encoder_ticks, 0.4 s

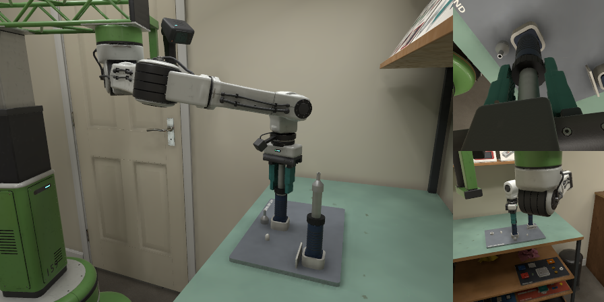R joints 62 88 -100 81 -91 79 146, 832 -176 133, 0 0 -100, 80 -60 0, 37. Torso joints 479. Base. Camera 733 -966 415, -7 97 -22, 100 7 -1
2755,3046,906,2975,1014,2951,3715,37,479,0,0,2048

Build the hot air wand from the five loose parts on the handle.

2754,3045,904,2973,1014,2950,3933,48,479,0,0,2048
